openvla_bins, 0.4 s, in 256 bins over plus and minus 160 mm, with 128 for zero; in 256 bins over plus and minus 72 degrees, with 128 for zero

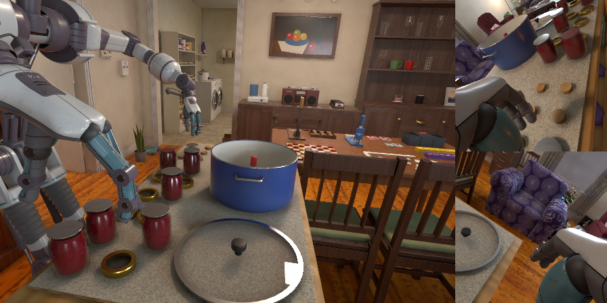R -198 60 355, -4 95 32, 99 9 -13, 119, tips 21 -14 152, 34 130 154, 9 130 155. L -185 -109 1378, -5 95 31, -54 -28 79, 61, tips 22 -17 153, 33 -99 154, 9 -98 154. Base. Camera 442, 4 -95 -32

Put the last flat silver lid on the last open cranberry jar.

128 128 128 128 128 128 255 128 128 128 128 128 128 128 128 128 128 160 140 128 129 129 130 128 128 128 128 128 128 128 128 128 128 128 128
